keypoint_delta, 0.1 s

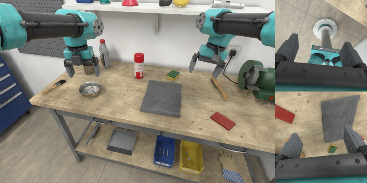R 281 318 540, -17 99 -2, -97 -16 18, 94. L -218 309 514, 0 100 0, 100 0 3, 94. Camera 613, 0 62 78, 100 0 0

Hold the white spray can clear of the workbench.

R496515517467506488479483515 L500500500499500505500500495
